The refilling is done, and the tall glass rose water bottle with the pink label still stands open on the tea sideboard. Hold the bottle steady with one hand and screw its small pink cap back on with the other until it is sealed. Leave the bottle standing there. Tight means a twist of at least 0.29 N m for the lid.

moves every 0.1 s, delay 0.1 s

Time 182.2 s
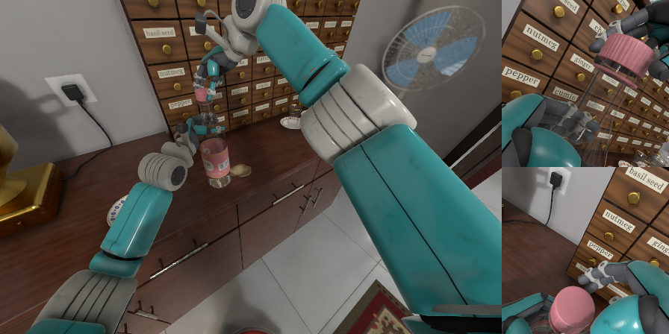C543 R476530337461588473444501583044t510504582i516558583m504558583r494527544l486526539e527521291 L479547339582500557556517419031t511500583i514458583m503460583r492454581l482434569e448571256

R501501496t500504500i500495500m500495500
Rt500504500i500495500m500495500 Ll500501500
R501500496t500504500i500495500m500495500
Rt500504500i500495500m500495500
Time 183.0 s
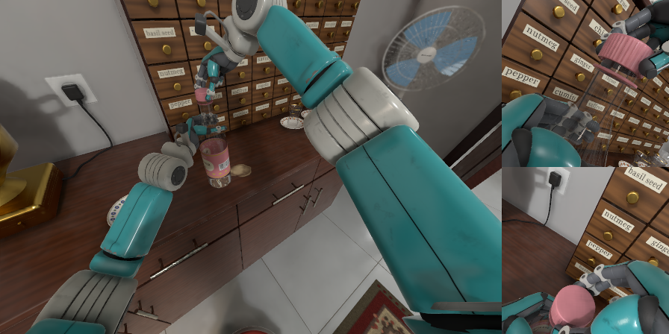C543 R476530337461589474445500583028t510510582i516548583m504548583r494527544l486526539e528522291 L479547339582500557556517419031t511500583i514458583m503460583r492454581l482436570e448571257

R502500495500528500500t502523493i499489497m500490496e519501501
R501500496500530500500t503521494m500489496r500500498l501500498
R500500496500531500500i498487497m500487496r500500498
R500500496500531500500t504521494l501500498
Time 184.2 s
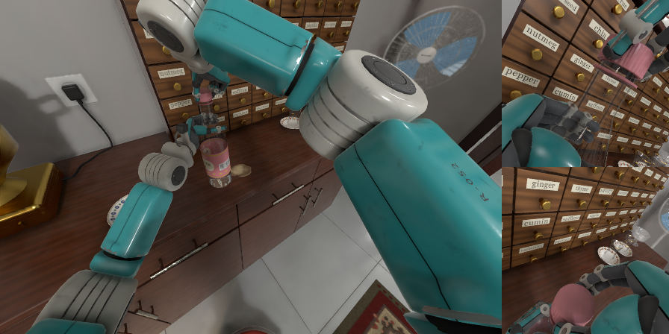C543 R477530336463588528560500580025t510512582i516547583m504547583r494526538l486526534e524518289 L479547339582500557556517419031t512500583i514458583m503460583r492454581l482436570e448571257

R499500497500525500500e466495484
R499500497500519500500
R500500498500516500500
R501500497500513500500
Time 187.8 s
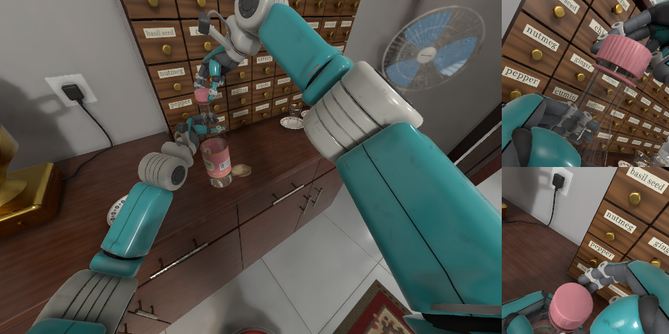C543 R477530337462588472442500582045t510503582i515559583m504558583r493527543l486525539e527521291 L479547339582500557556517419032t511501583i514458583m502460583r492454580l481435570e448571257

hold
hold
R499500497
hold
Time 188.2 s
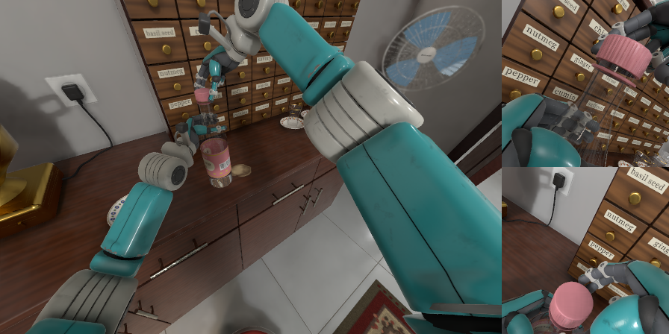C543 R477530337462588473442500582045t510503582i515559583m504558583r493527543l486525539e528521291 L479547339582500557556517419032t511501583i514458583m502460583r492454580l481435570e448571257

R499500496
hold
hold
R499501497t500504500i500496500m500495500
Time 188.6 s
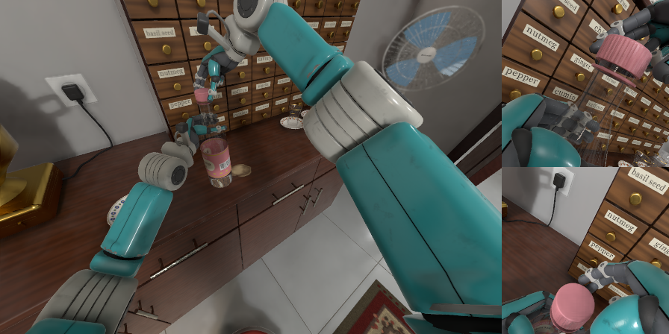C543 R476530336462588473442500582045t510503582i515559583m504558583r493527543l486525539e527521291 L479547339582500557556517419032t511501583i514458583m502460583r492454580l481435570e448571257

R498501497
Ri500496500m500495500
R500500497500501501500t499504500i500496500m500495500
R500500497i500495500m500495500
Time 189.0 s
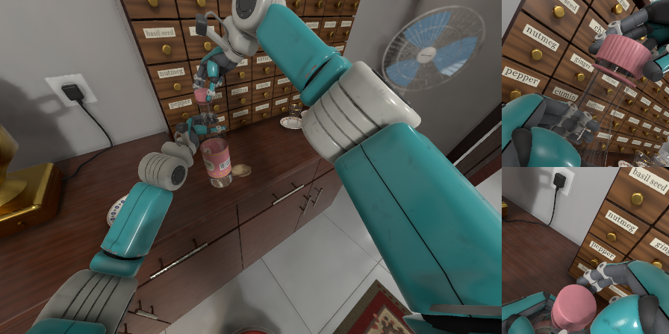C543 R476530336462588473442500582037t510507582i515555583m504553583r493527543l486525539e527521291 L479547339582500557556517419032t511501583i514458583m502460583r492454580l481435570e448571257

Rt500504500i500495500m500495500 Lr500504499l501500500
Rt500504500i500495500m500495500
R500500496501503500500t500504500i500495500m500499500
R501500496501513499500t500499500i500494500e514501503
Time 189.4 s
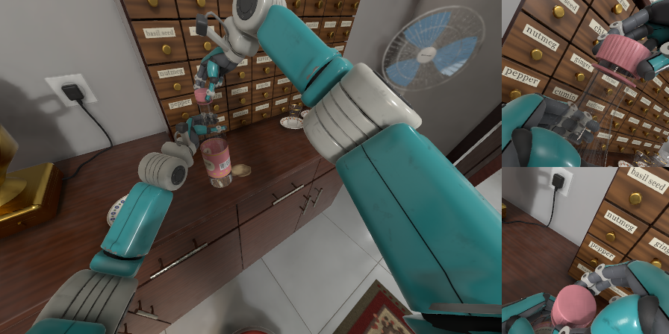C543 R476530337461588473443500582029t510510582i515549583m504549583r493527543l486525539e527521291 L479547339582500557556517419032t511501583i514458583m502460583r492454580l481435570e448571257

R501501496500523499500t501506499i500497499m500496498e519500502
R501501496500529500500t502515497i499494498m500491497r500500499l500501499e517498500
R501500495500531501500t502522494i499490497m500488496r500500498l501500498
R500500496500531501500t502521494i498489497m500487496l501500498
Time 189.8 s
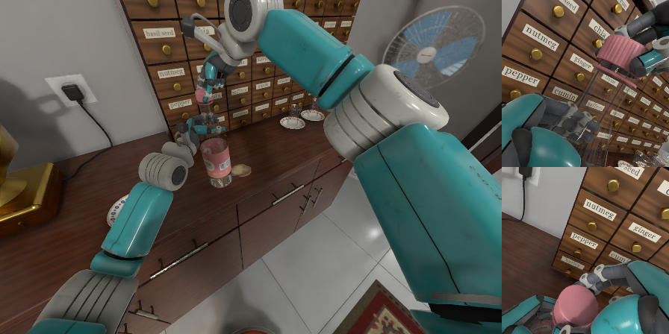C543 R476530336456588485468500595026t510512582i516548583m504549583r493527543l486526539e535521292 L479547339582500557556517419032t511501583i514458583m502460583r492454580l482435570e448571257

R500500496500530500500r500500498l501500498
R500500496500530500500m499487495r500500498
R499500496500531500500l500500498
R499499496500531500500r500500498
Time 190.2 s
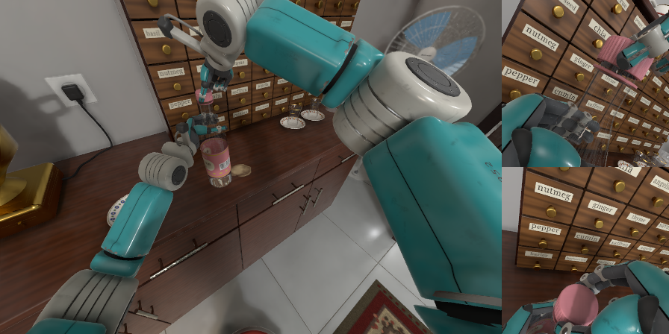C543 R476530336453588506511499599025t510513582i516548583m504549583r494527541l486526536e535518291 L479547339582500557556517419032t511501583i514458583m502460583r492454580l482435570e449571257

R499500496499531500500
R500500496499531500500 Lm501504499l499500500
R500500496500531500500
R499500496500531500500i499489497r500501499l500501499
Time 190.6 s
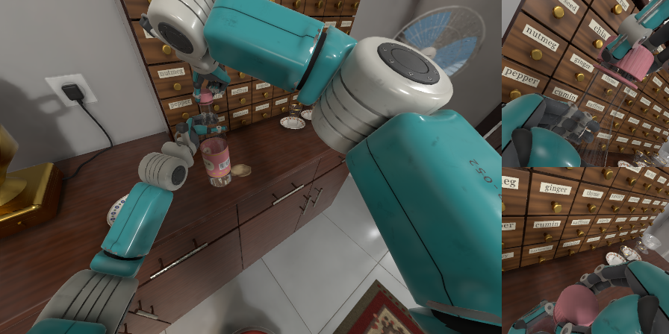C543 R476530336460588525553500585025t509513582i516547583m504549583r494527539l486526535e527515289 L479547339582500557556517419032t511501583i514458583m503460583r492454580l482435569e449571257

R499500496499529500500
R500500496499523500500 Lt498488501m500503498
R501500497500516500500t508520494i498491497m499486495r500501499l500501500
R501501497500512500500
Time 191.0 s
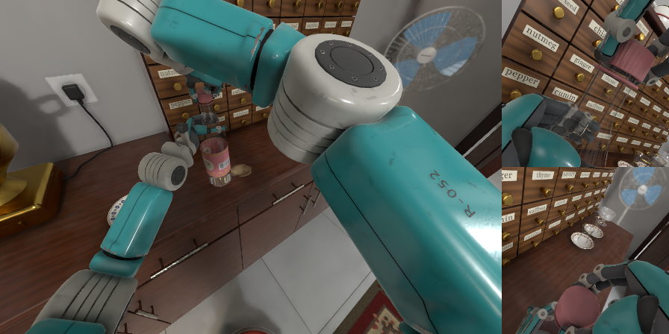C543 R476530336473588539581499559024t505513582i517546583m504549583r494528538l486527534e514515284 L479547339582500557556518419032t511501583i514459583m504460584r492454580l481435569e449571257

R501501497499511500500t511520494
R501500498499511500500
R503501496500510500500e462509472 Lt499488501l499501500
R504501494t513521494e475507480
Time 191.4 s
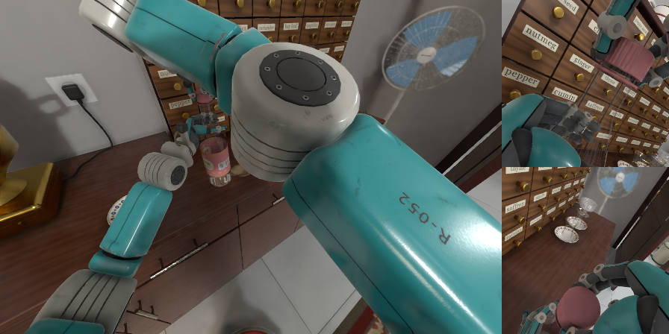C543 R476530336479588542589500545024t504513581i516546582m504549583r494528537l486527534e504516278 L479547339582500557556518419031t511500583i514458583m504460583r492454581l481434569e448570257

hold
hold
hold
Rt511520494
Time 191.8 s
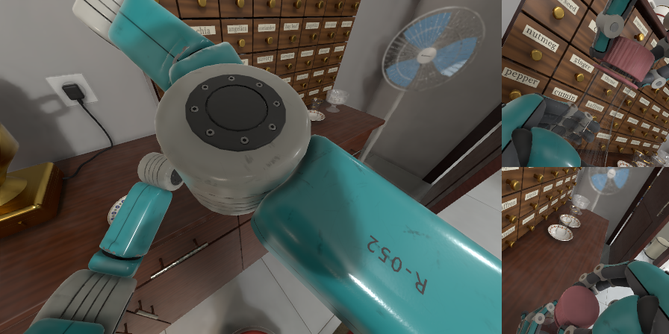C543 R476530335481588543591499541025t506513582i516546582m504549583r494528537l486527534e498517273 L479547339583500556555518419031t511500583i514459583m504460583r492454581l481435570e448570257

Rt506510498i499495499m500493498
R503500496500502500500t499500500i500501500m500501500
Rt500498500i500502500m500502500
Rt501496500i500504500m499504500
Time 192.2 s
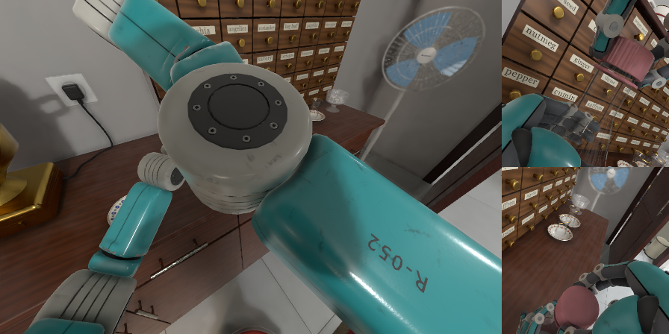C543 R476530335482588544591499540026t506512581i517547583m504550583r494528537l486527534e498517273 L479547339583500556555518419031t511500583i514459583m504460583r492454581l481435570e448570257

Rt503489500i500512500m500510499r500500501l500500501
R503500496t504479499i499522499m500519499r500498502l501498502e505500505
R503497495500500501500t503484499i499517499r500499504l500499503e513497512
R504495495501498502500t502491499e523495518
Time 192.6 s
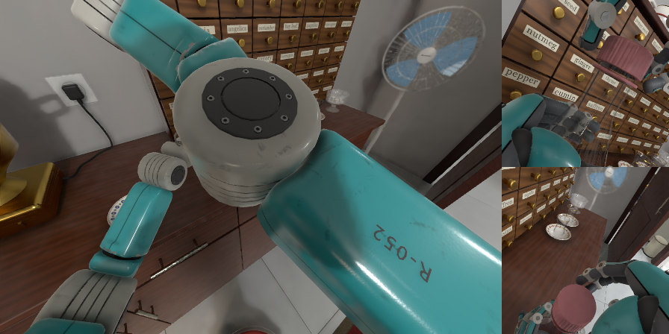C543 R476530335482588544592499540051t508501582i517561583m504561583r494528538l486527535e500517275 L479547339582500557556518419031t511500583i514458583m504460583r492454581l481435570e449570257

R505496495502493505500m500502500r500500502l500500501
R505498495504489507500r500499503l500500503
R505497496505486509500t500501500
R504497496506481511500l500500501
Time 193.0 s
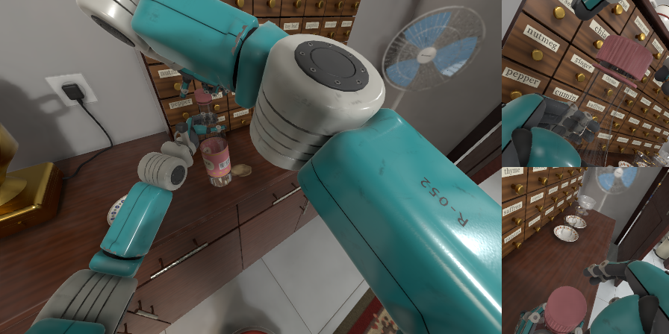C543 R477528334473585544588504547063t510491581i516569582m504570583r494527542l486526538e513515284 L479547339582500557556518419031t512500583i514458583m504460583r492454581l481435570e449570257

R504496496507477513500l501500500
R505496497508476515500
R506496499509476515500
R506497500509476515500
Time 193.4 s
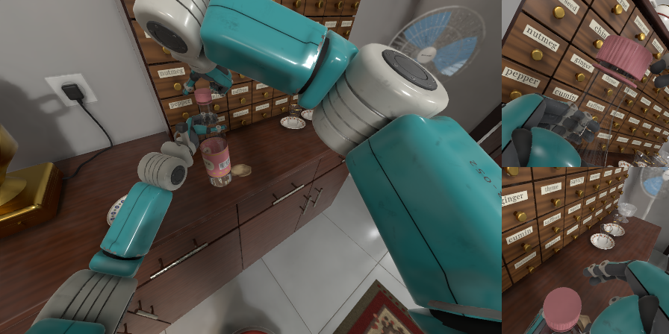C543 R478527333445573540569512572063t510493581i516569582m504570583r494526544l486526539e531518290 L479547339582500557556517419031t512500583i514458583m504460583r492454581l481435570e448570257

R505498502508476515500
R505500503508476515500
R505501504508476515500
R504502504508476515500
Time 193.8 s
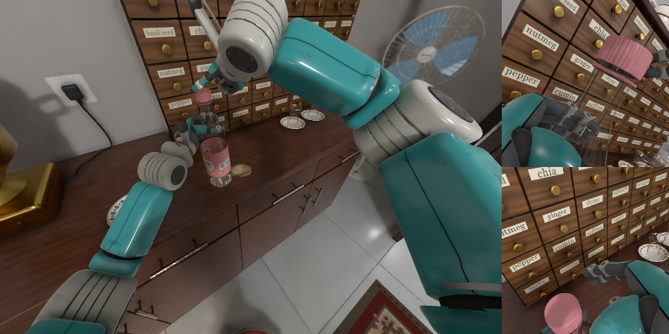C543 R480526334420554524537514592063t510492581i516569582m504570583r494526544l486526539e546526292 L479547339582500557556517419031t512500583i514458583m504460583r492454581l481435570e448570257

R503502505508477515500
R503502504508478514500e510515498
R502501503507480512500
R502500502506486509500
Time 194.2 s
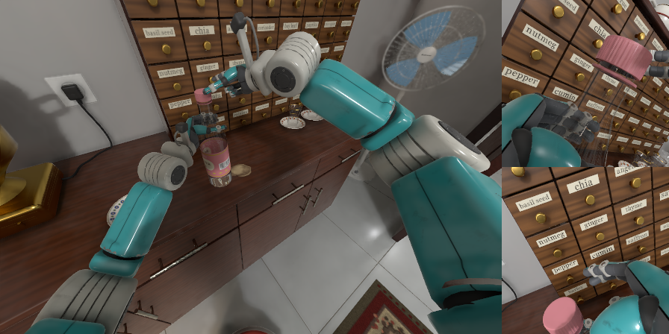C543 R481526336406535499502507600063t510492581i516569582m504570583r494526544l486526539e554534290 L479547339582500557556517419031t512500583i514458583m504460583r492454581l481435570e448570257

R501500501504492506500 Lm499503499l501500500
R500500500502496503500
hold
hold
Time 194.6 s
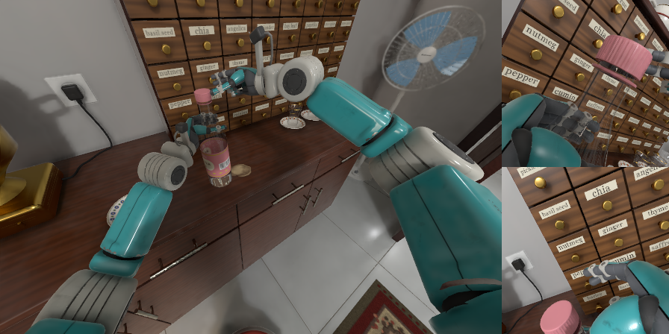C543 R482526337404526487487501599063t510492581i516569582m504570583r494526544l486526539e555538290 L479547339582500557556517419031t512500583i514458583m503460583r492454581l482435570e448570257

R498500497
hold
hold
hold
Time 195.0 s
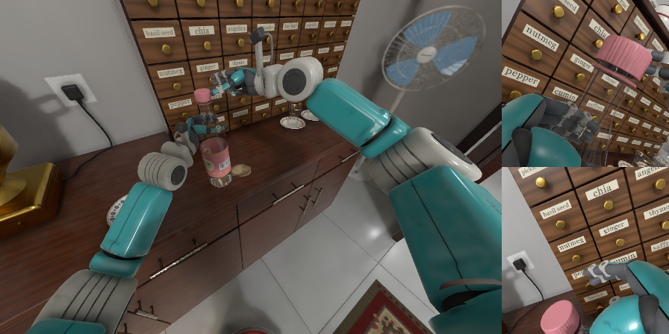C543 R482526337404526487487501599063t510492581i516569582m504570583r494526544l486526539e555538290 L479547339582500557556517419031t512500583i514458583m503460583r492454581l482435570e448570257

Lt496489501l499499500
Ri499500500r500500501
Rr500498510l501498506
Ri498500500m499500500r498511529l500502520
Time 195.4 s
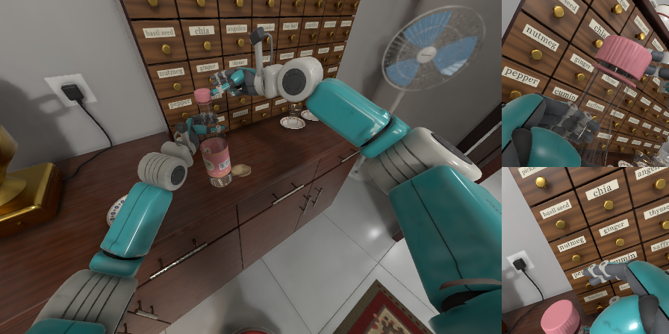C543 R482526337404526487487501599063t510492581i516569582m504570583r494526544l486526539e555538290 L479547339582500557556517419031t512500583i514458583m503460583r492454581l481434569e448570257

Rr497531535l497520531
Rr497540524l493541522
Rr500531508l496536509
Rr501518499l500522497
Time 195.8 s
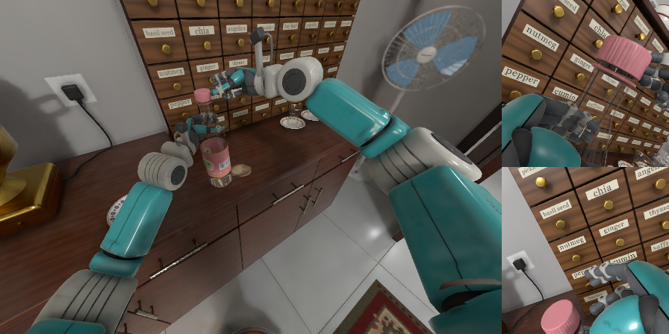C543 R482526337404526487487501599063t510492581i514569582m503570583r491552581l481544572e555538290 L479547339582500557556517419032t511500583i514458583m503460583r492454581l481434569e448570257

Rl500509496
Rr500504499l500505498
hold
hold
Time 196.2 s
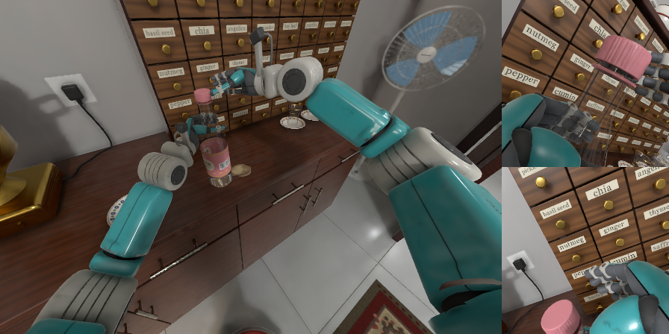C543 R482526337404526487487501599063t510493581i514569582m503570583r492570580l481568568e555538290 L479547339582500557556517419032t511500583i514458583m503460583r492454581l481434569e448570257

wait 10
R495500498t500505501i500496501m500498500r500495500l500497502 Lt496483500i499512497m500505498r500505498l501501500
R490501499t500513502i500492502 Lt498464494i499520491m501510495r500508497l501502501
R481502499t500504501i500496501m500496500 L499502498t501450484i499527485m501514493r500510497l501503501
R474504498t500510501i500495501m500498500 Lt501453482r501510497l500503501
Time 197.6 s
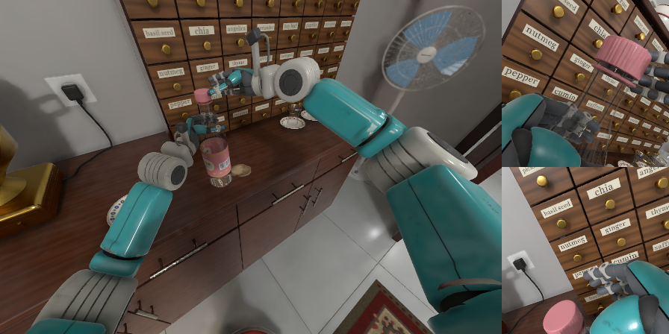C543 R480527338404526487487501599059t510498582i514566583m503568583r492566580l481566569e553538291 L479547339582500557556517419027t512496583i514458583m503460583r492454580l482435570e448570257

R471505497501500500500t500496500i500501500m500498500 Lt500456482i499524487r501511496l500502501
R473506496 Lt500458482i499523488m502514492l500507502
R479505495i500502499m500499500 L499503498
R485504496
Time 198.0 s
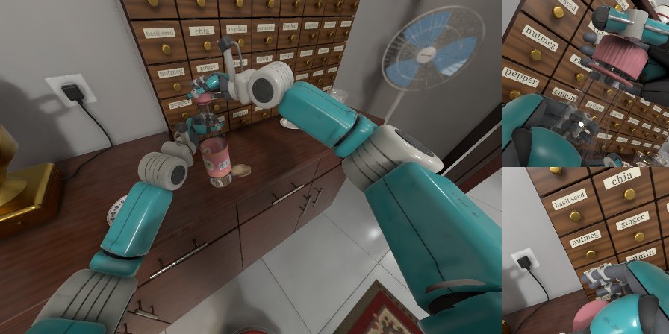C543 R469529337404526487487500599056t509499583i514564583m503566583r492565580l481565570e545538293 L479546340582500557556518419019t513490582i514461581m501461583r492454580l481438571e448570257

R490502497
R494501498
Rt500501499 Lt497459482m501513493l500502500
hold
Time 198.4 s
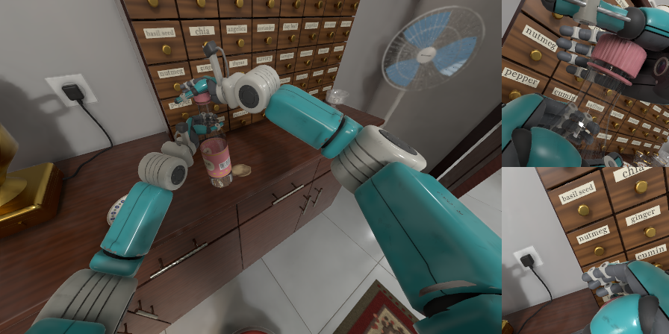C543 R465530337404526487487500599058t510497582i514564583m503565583r492565580l481565570e542539293 L479546340582500557556518419019t514489582i514461581m502462582r492454580l482442572e448570257

R499500498
Lm499511495l500502501
R499500498t500499500
Rm500490500r500490500
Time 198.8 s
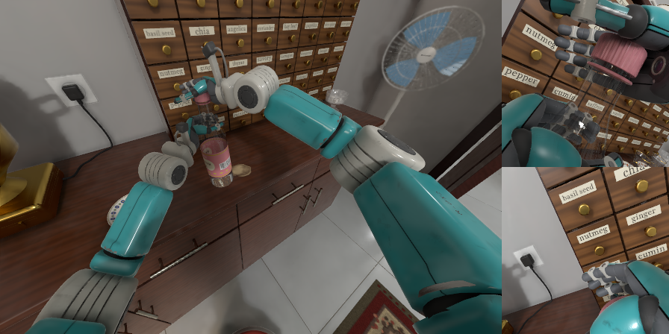C543 R465530337404526487487500599057t510498582i514565583m503565583r492565580l481565570e542539293 L479547340582500557556517419018t514490582i514461581m505462582r492454580l482442571e448570257

Rm500482500r500480500 Li499522489l500501500
Rm499485501r499482501
Rm500480493r500480494
Rm501480491r501481492
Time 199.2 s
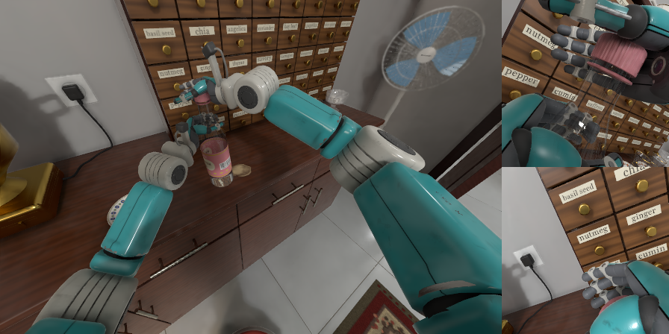C543 R465530337404526487487500599050t510497582i514565583m503550583r491548581l481565570e542539293 L479547340582500557556517419018t514490582i514461581m505462582r492454580l482441571e448570257

Rm501482489r502482490
Rm500485487r502485488
Rm500487485r502487486
Rm500491485r502490485 Lt496459483m498510495l501502500
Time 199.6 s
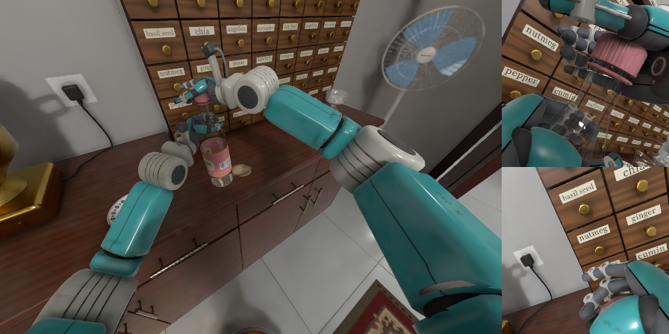C543 R465530337404526487487500599039t510497582i514565583m503527571r493525569l481565570e542539293 L479547340582500557556517419018t514490582i514461581m505462582r492454580l482441571e448570257

Rm500496488r501495488
Rm500500491r500498490
Rm500501492r500498489 Lm501512494r501511496l500501500
Rm501501492r500498487
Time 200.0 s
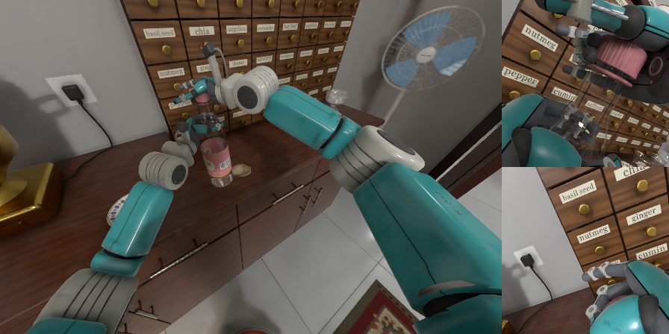C543 R464530337404526487487500599035t510497582i514565583m503519555r494517556l481565570e541539293 L479546340582500557556517419019t513490582i513461581m502462583r492454580l483442571e448570257

R500500498500502499500m501501491r501498486
R499500500500508499500m501501490 Lm500511494l499502501
R499500502500514499500m500500490r501499487e498498500
R499499504500517500500
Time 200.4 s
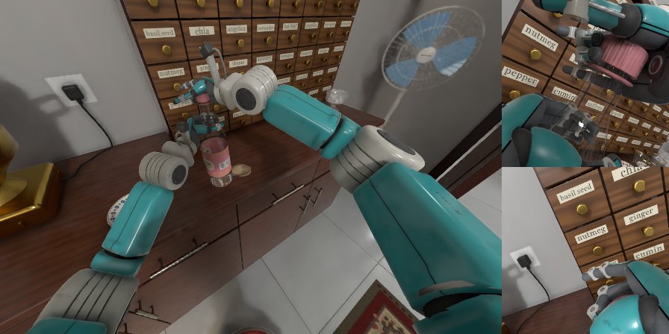C543 R464530337404526492491500600036t510497582i514565583m504520552r495515552l481565570e541539293 L479546340582500557556517419019t513490582i514461581m503462583r493454580l482442571e449570257

R500499504500518500500
R501500504500519500500
R501500504501519500500r500501491
R501499504501519501500
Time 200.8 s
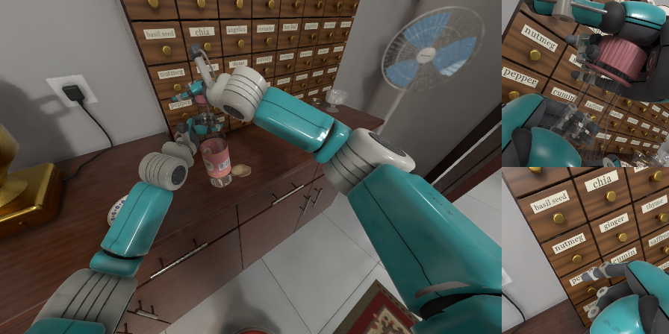C543 R465531340405527515516501599035t510497582i514565583m504518551r495513550l481565570e539540294 L479547340582500557556518419018t512490582i513461581m501462582r492455580l481442571e448570257

R502499504500520501500m500503493
R502500503500520500500
R502500502501519500500e486498500
R501500501501513501500
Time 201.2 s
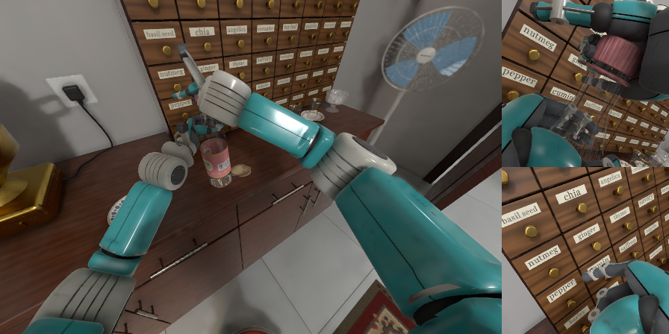C543 R466531343412527539541500591034t510497582i514565583m504516550r495512550l481565570e534541293 L479547340583500556555518418018t512489582i513461581m501462582r492455580l481442571e448570257

hold
hold
R499500499500502500500 Lt497460483m502512494r500509497l500502501
hold
